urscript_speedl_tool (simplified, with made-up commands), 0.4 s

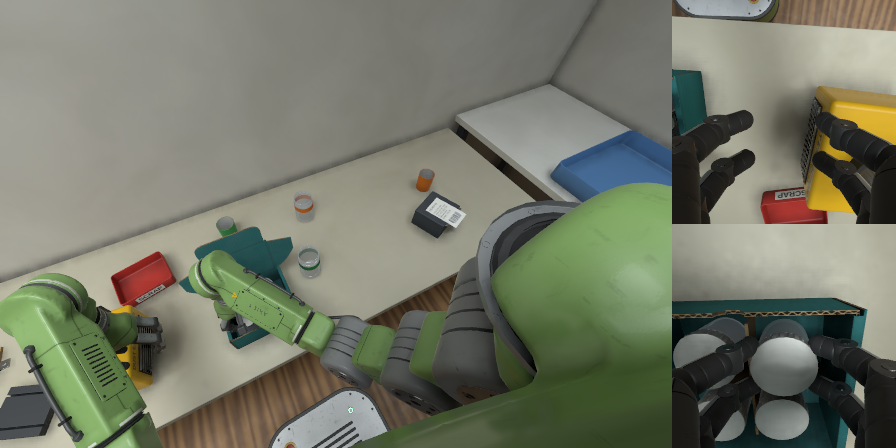R -240 779 263, 0 100 0, -89 0 -46, 38, tips 18 -27 146, 18 27 146, -18 27 146, -18 -27 146. L -420 662 153, 0 100 0, -88 0 -48, 49, tips 19 32 147, 18 -33 147, -18 -33 147, -18 33 147. Base. Camera 853, 0 81 59, 100 0 0

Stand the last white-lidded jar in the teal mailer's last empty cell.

right: speedl(in_tool([0.001, -0.003, 0.015, 0.00, 0.00, 0.00]), a=5)
right: rq_move(208)
right: set_thumb([0.001, -0.009, 0.001])
right: set_index([0.000, 0.009, 0.004])
right: set_middle([0.000, 0.011, 0.004])
right: set_ring([0.000, -0.010, 0.004])
left: speedl(in_tool([0.000, 0.000, 0.000, 0.00, 0.00, 0.00]), a=5)
left: rq_move(164)
left: set_thumb([0.000, -0.010, 0.000])
left: set_index([0.000, 0.007, 0.000])
left: set_middle([0.000, 0.009, 0.000])
left: set_ring([0.000, -0.008, 0.000])
set_base([0.000, 0.000, 0.000])
